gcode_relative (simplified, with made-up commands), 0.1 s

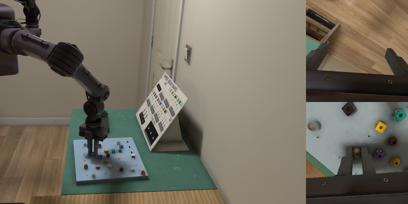R 336 -374 36, 0 0 -100, 56 -83 0, 15. L 350 373 320, 0 0 -100, 0 100 0, 110. Base. Camera -267 -1477 764, 59 72 -36, 79 -61 8

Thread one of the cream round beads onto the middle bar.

T1 G91 G1 X0.6 Y1.2 Z9.0 A0.0 B0.0 C0.0 S0.0
